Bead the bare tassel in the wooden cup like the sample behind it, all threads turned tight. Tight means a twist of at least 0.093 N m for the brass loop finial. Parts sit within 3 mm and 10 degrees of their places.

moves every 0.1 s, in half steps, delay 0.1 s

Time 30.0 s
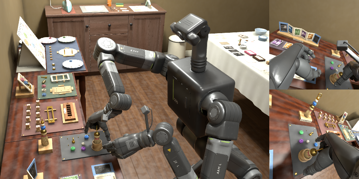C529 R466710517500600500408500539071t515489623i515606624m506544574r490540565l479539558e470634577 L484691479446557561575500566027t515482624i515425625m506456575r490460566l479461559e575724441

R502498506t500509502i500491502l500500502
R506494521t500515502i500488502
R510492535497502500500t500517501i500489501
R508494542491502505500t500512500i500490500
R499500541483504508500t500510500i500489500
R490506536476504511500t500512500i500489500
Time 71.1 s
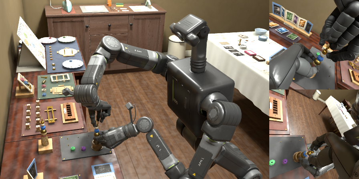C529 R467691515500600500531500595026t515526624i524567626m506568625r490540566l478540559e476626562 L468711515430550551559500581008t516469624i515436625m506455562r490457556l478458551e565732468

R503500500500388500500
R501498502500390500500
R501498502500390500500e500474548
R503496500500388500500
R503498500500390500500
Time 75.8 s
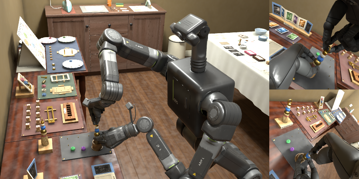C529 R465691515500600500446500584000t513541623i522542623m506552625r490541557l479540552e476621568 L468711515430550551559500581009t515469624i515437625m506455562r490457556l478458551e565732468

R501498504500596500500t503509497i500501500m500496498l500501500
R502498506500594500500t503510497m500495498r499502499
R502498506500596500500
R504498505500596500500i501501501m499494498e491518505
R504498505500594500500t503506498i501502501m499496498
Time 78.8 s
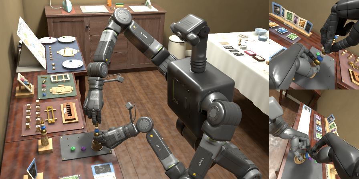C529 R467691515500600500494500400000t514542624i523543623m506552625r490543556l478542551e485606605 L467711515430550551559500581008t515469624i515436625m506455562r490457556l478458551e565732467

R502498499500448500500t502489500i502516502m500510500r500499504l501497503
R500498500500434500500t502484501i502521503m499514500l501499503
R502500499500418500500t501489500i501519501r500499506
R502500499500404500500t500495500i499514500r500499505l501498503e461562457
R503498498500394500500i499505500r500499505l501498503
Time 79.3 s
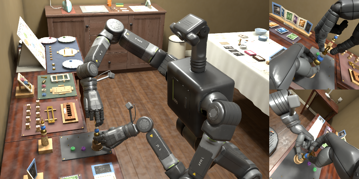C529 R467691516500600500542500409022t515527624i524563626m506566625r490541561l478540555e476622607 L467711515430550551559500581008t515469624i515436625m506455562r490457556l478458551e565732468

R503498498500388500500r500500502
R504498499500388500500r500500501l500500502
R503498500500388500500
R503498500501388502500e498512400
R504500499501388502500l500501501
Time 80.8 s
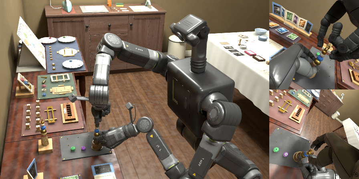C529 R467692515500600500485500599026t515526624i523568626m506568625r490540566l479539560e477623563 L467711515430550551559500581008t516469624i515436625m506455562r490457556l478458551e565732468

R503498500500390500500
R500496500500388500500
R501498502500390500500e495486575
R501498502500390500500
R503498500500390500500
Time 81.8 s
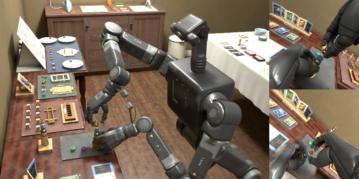C529 R467691515500600501413500451026t515526624i523568626m506568625r490540566l479539560e475623603 L467711515430550551559500581008t516469624i515436625m506455562r490457556l478458551e565732467

R500498500499408498500
R499498498499418498500
R499498498497428500500
R500498497498452501500e499516511
hold
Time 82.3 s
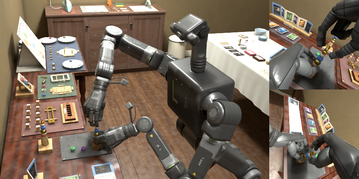C529 R467691516500600500471500404026t515526624i523568626m506568625r490540566l479539560e476632616 L467711515430550551559500581008t515469624i515436625m506455562r490457556l478458551e565732467

hold
hold
hold
R502498499500504500500t500501500i500497500m500498500
R500500497500508500500t500504500i500494500m500495500
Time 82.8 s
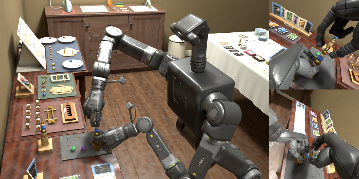C529 R467691515500600500480499402026t515526624i523568626m506568625r490540566l479539560e476632617 L467711515430550551559500581008t515469624i515436625m506455562r490457556l478458551e565732467

R500500497500514500500i500494500
R500498497500520500500t500504500i500494500m500495500
R500496497500528500500t500504500i500494500m500495500
R502498496500538500500i500494500m500495500
R502500496502552499500t500504501i500493500m500495500
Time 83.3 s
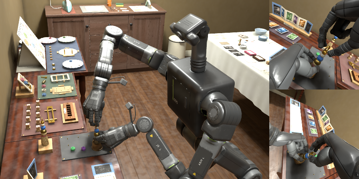C529 R467691515500600499467499406014t515531624i524560626m506561626r490540566l479539560e476630616 L467711515430550551559500581008t515469624i515436625m506455562r490457556l478458551e565732467

R500498497503566500500t500504500i500493499m500495499
R499498496501580502500t500505500m500495500e496462447
R499498496500590500500t500506500m500495500
R499498496500594500500t500503499m500499499
R498498497500594500500t501507497i499498499m500498497r500500499l500500499
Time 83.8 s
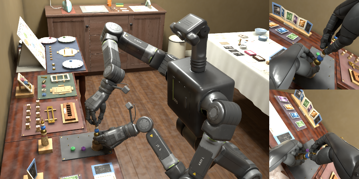C529 R466692515500600500425500433003t515536625i524551625m506556626r490540566l479539560e475623606 L467711515430550551559500581008t515469624i515436625m506455562r490457556l478458551e565731467

R496498498500594500500t501511495i499495498m500496496r500500497l501500497e500476406
R496498498500594500500t501512496m500494497
R497498500501594502500i499495498m500495498r500500497
R498496501501592502500t502506498m500498500r500500497l501500498
R500496503500592500500t502504499l500500498e508500425
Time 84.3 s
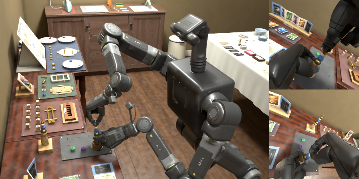C529 R465692514500600500401500516000t514541623i524550624m506553623r490540563l479539557e475619584 L467711515430550551559500581008t516469624i515436625m506455562r490457556l478458551e565732468

R500498503500592500500r500500497l500500498
R500498503500594500500i499497499r500500497l500500498
R498498504500592500500l500501498
R499498506502592499500r500501498l500501498e511502453
R499498506502592499500t502507498i499497499m499497499l500501498e515494458
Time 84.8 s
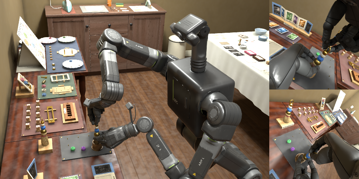C529 R464692515500600500443500582000t515540623i523549624m506553624r490540559l479540553e476621568 L468711515430550551559500581008t515469624i515436625m506455562r490457556l478458551e565732468

R501496504500592500500t502508497i499496499
R504498505498594501500t503509497m500496498r499501499l500501499
R502498506500592500500
R502498506500592500500t502506498i499499500r499501499l500501499
R504498505500590500500t501507498r500501499
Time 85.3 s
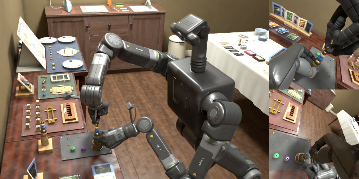C529 R464692516500600500512500599000t515542623i523546624m506553625r490541557l478541552e477623562 L468711515430550551559500581008t515469624i515436625m506455562r490457556l478458551e565732467

R507498505500592500500i499498499m499496498r500502499e490508520
R507498505500592500500t501505498i500499499m499497499e484514535
R505496503498592501500t501505498i500499499
R505498503498594501500
R505498503500594500500m500496498
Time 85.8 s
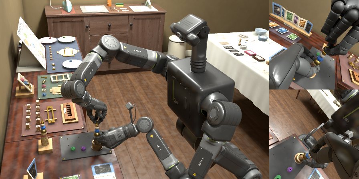C529 R465692517500600500583500555000t515542623i523546623m506553625r490543556l478542551e473627568 L468711515430550551559500581008t515469624i515436625m506455562r490457556l478458551e565732467

R506498501500594500500
R507498499500592500500t501505498e500484574
R507496499500592500500t501506498
R506496498500592500500
R506498498498592501500i500499500
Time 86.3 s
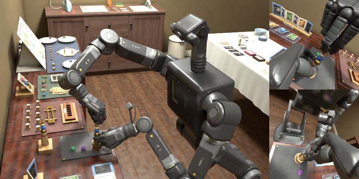C529 R466692517500600500597500478000t515543623i523545623m506553625r490543556l478542551e472625585 L467711515430550551559500581008t515469624i515436625m506455562r490457556l478458551e565732467

R505498496498592501500t501506498
R503498498500592500500e523474571
R502498496500592500500t501507498e524476563
R502498496498594501500e526476556
R503496495498592501500e531462537
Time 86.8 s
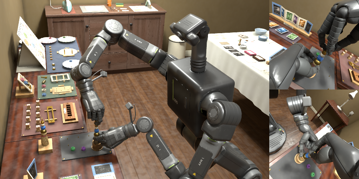C529 R467692516500600501552501415000t515543623i523546624m506553625r490543556l478542551e477619603 L467711515430550551559500581008t515469624i515436625m506455562r490457556l478458551e565732467

R504496492498582501500t501504499i499500500
R502496493500566500500t501505498i499499500
R501496494500540500500
Rt501504498
Lt501480493i504521492
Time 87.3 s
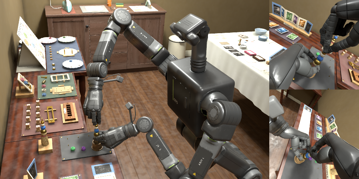C529 R467692515500600500494500400000t514543623i523546624m506554625r490543556l478542551e486605604 L467711515430550551559500581008t516469624i515436625m506455562r490457556l478458551e565732467

hold
hold
R503498498500492500500t503503499i500501500m500498499r500500501l500500501
R503498498500482500500t502496501i501508502m500504500r500499502l500500503 L502498499
R502498499500468500500t502487501i501517501m500512500r500499505l501498507
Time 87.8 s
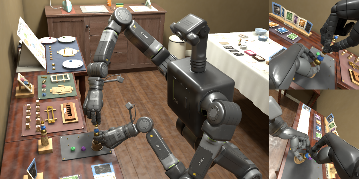C529 R467692515500600500494500400000t513542623i523547624m506553625r490543556l478542551e486605604 L467711515430550551559499581008t516469624i516436625m506455562r490457556l478458551e565732467

R500498500500456500500t502485502i501516501m500513501r500498505l501498505
R500498500500440500500t501488501i501516500m500510501l500499503
R503498500500426500500i500510499r500500502l500500502
R502498499500410500500i500505500r500500502
R502500499500396500500r500500502e462558438
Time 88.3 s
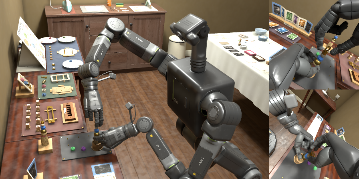C529 R467691516500600500536500407024t515527624i524566626m506567625r490541562l478540557e477620607 L467711515430550551559499581008t516469624i516436625m506455562r490457556l478458551e565732467

R503500498500390500500r500500502l501500501
R504498499500386500500r500500502
R504496499500386500500
R504498499503388500500r500499501l500499501
R504500499503388500500r500499501e504506398
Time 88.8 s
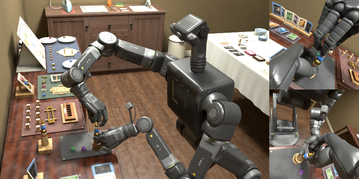C529 R467691515500600499596500473026t515526624i524567626m506567626r490541565l479540559e470632589 L467711515430550551559499581008t516469624i516436625m506455562r490457556l478458551e565732468

R502498499501388502500
R503498500501386502500
R503498500501388502500
R503498500502388503500e521472446
R502498499500388503500e530448454
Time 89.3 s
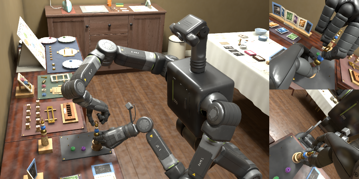C529 R467692515501600499577500564026t515526624i524567626m506567626r490540566l478539560e472633568 L467711515430550551559499581008t516469624i516436625m506455562r490457556l478458551e565732468

R501496502500388503500e529442469
R501498502501390502500
R501498502501388502500
R501498502500388500500e506472521
R501498502500388500500
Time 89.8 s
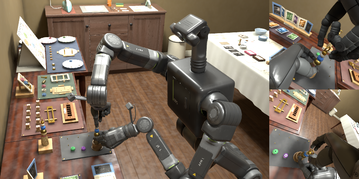C529 R467692515500600500492500600026t515526624i524567626m506567626r490540566l478539560e477623563 L468711515430550551559499581008t515469624i516436625m506455562r490457556l478458551e565732468

R501498502500388500500
R503498500500390500500
R501498502500390500500e496482569 Lt503480493
R503498500500388500500
R503498500500388500500e488510598
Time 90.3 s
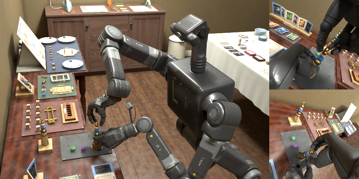C529 R467692515500600500414500550026t515526624i524567626m506567626r490540566l478539560e476618575 L467711515430550551559499581008t515469624i516436625m506455562r490457556l478458551e565732467

R503498500500390500500
R501498502500390500500
R501496502498388501500
R501498502498388501500e507536606
R501498502500398500500
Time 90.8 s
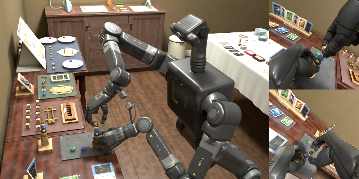C529 R467692515500600501410501457026t515526624i524567626m506567626r490540566l478539560e475623601 L467711515430550551559499581008t516469624i516436625m506455562r490457556l478458551e565732467

R502498499500406500500
R500498497499414498500
R499498498499422498500
R499496498497442500500
R502498499498468501500
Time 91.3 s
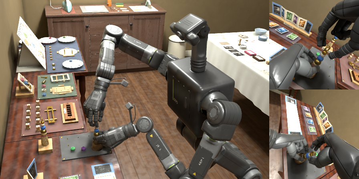C529 R467692515500600500461500408026t515526624i524567626m506567626r490540566l478539560e476630616 L467711515430550551559500581008t516469624i516436625m506455562r490457556l478458551e565731467

hold
hold
hold
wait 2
R503500500
hold
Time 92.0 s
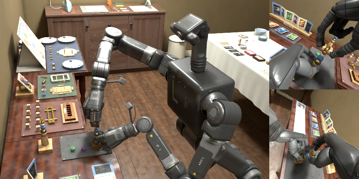C529 R467692515500600500480499402026t515526624i524567626m506567626r490540566l478539560e476633616 L467711515430550551559500581008t516469624i516436625m506455562r490457556l478458551e565731467

hold
hold
R503496498500514500500t500503500i500496500m500497500
R502496496500526500500t500505500i500494500m500495500
R503498495500532500500t500505500i500494500m500494500e504474489
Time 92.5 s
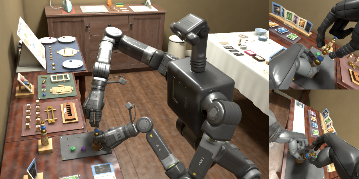C529 R467692515500600500477500403025t515527624i524567626m506567626r490540566l478539560e476632617 L467711515430550551559500581008t516469624i516436625m506455562r490457556l478458551e565731467

R502498496500534500500t500505500i500494500m500494500
R502498496500534500500t500504500i500494500m500494500
R502498499500532500500t500504500i500494500m500494500
R502498499501520502500t500504500i500494500m500494500
R502498499501510502500t500505500i500494500m500494500
